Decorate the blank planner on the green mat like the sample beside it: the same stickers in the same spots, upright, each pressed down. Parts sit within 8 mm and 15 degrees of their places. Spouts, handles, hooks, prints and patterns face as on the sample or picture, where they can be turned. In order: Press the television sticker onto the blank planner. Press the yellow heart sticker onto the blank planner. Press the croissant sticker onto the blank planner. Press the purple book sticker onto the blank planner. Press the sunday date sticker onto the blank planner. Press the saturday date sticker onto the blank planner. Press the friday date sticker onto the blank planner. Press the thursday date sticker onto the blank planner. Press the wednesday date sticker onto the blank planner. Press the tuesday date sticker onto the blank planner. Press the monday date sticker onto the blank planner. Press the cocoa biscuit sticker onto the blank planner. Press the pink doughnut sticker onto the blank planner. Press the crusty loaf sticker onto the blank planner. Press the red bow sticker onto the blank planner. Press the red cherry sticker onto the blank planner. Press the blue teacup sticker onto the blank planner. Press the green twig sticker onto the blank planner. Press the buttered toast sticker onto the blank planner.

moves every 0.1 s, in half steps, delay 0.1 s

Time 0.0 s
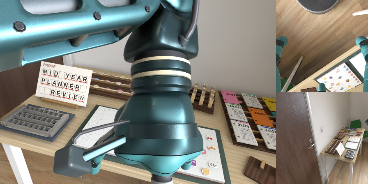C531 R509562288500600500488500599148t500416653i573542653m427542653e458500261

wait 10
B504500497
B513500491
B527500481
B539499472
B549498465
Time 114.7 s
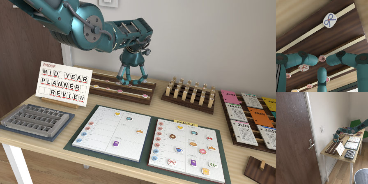C531 R500596422498600500529501404020t500481636i516509636m484509636e472522351

R500512500
R500504500
hold
hold
Rt500503500i498499501m502499500
Rt500505500i496498501m504498500
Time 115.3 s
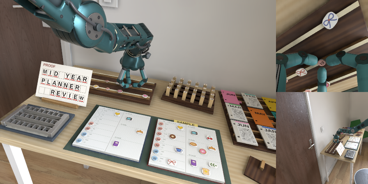C531 R500597422498600501529501404018t500483636i515509636m485509636e472522351

Rt500505500m504498500
Rt500504500i496498500m504498500
Rt500501499i499499499m502499499
Rt500503498i496498498m504498497
Rm504497497
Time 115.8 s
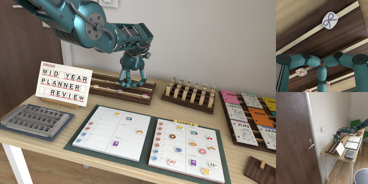C531 R500597422498600501529501404010t500487636i512507636m488507636e472522351

Rt500503498i495497497
Rt500504498m506497496
Ri494497497
hold
hold
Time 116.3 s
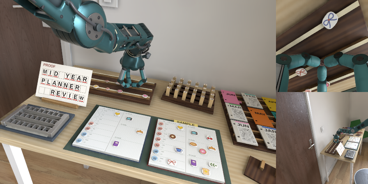C531 R500597422498600501529501404010t500487636i512507636m488507636e472522351

R499494501499500499500
R497486497499500496500
R491476483500502497500
R480474460500504500500
R470476437500508500500
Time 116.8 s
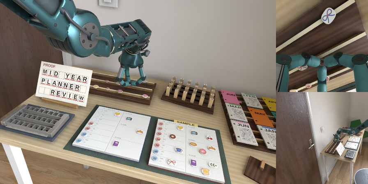C531 R497593418500600500528500404010t500487636i512507636m488507636e468529345

R461482420500512500500
R457492410500512500500
R456502408497512500500
R456510408497514500500
R456516408499514501500
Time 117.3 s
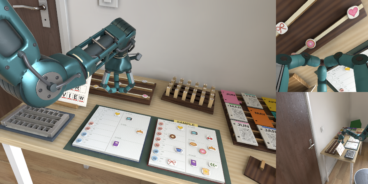C531 R486591395500600500516500401010t500487636i512507636m488507636e454545322

R456518408499512501500
R459516411500512500500
R461514420500512500500
R467510434497508500500
R479508456497506500500
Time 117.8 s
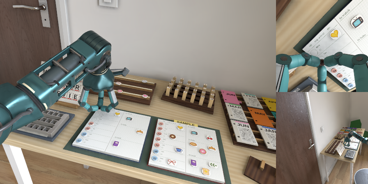C531 R475595372500600500506500400010t500487636i512507636m488507636e440551300

R487506476
R494502489i494497495
hold
hold
hold
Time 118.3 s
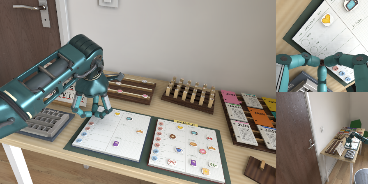C531 R473596368500600500504500400010t500487636i512507636m488507636e438551297

R501512501500502500500
R501524501500506500500
R500524500
R500516500
R500510500
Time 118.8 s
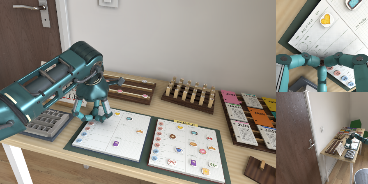C531 R473600369500600500501500400010t500487636i512507636m488507636e438551296

Rt500503498i495497497m504498498
R500502500t500501499i498499499m501499499
Rt500499500i501500500m499500500
Rt500498500i501501500m499501500
Rt500497500i502501500m498501500
Ri503501500m497501500
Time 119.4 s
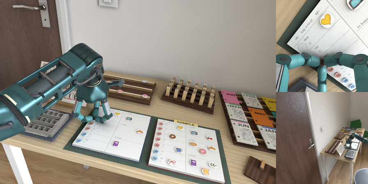C531 R473601369500600500501500400012t500485636i512507636m488507636e438551296

hold
Rm498501501
Rt500499501
Rt500498501
Rm498501501
R500500500t500502501i498499501m501499501
R500494500t500504501i496498501m504498501
R500488500t500505500
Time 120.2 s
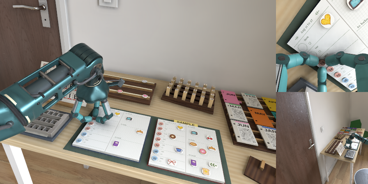C531 R473600369500600500502500400013t500485637i513507637m487508637e438551296

R500490500t500505500i496498500m505497500
R501494501t500505497i493496495m507496495
Rt500501500i498499500m502499500
R500500500
R500504500t500499501m499501501
